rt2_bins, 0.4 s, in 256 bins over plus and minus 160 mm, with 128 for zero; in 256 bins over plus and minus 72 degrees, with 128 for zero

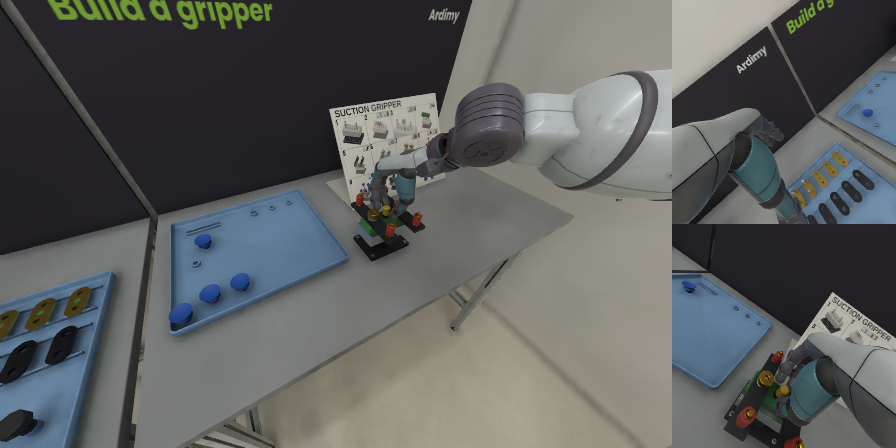R 612 -248 123, 5 3 -100, 96 28 6, 22, tips 21 37 153, 35 80 155, 9 79 154. L 505 547 357, 0 0 -100, -100 0 0, 119, tips 21 14 152, 30 -130 154, 6 -130 154. Base. Head -15 42. Camera 237 -22 445, 72 -19 -67, -26 -97 0

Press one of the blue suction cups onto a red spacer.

0 128 128 138 128 128 128 192 128 123 128 128 132 128 128 133 128 128 128 128 128 128 128 0 128 128 128 128 128 128 128 128 128 128 128 128 128 128
